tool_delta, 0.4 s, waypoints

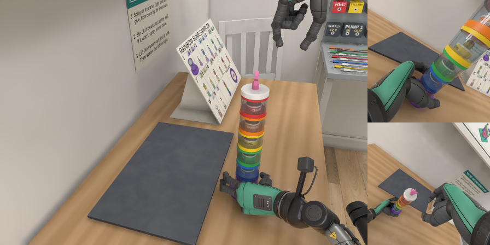R 207 180 575, -5 100 3, -94 -6 33, 18, tips 15 24 124, 15 70 125, 7 43 74, -10 40 66, -21 39 59. L 133 519 560, -2 36 93, 100 -2 3, 80, tips 15 1 124, 23 -94 125, 7 -94 125, -10 -40 64, -21 -39 59. Base. Camera 558, -2 53 85, 100 4 0

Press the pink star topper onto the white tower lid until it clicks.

R500500500500500500501t500500500i500500500m500500500r500500500l501500500 L489499467500500500501t500500500i500500500m500500500r499500503l500500501 B500500500
